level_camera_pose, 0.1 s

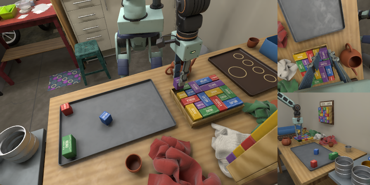R 129 436 447, 0 100 1, -31 -1 95, 34. Camera 1352, -6 75 65, 100 8 0
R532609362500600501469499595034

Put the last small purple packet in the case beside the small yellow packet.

R532610362500600501469499595030
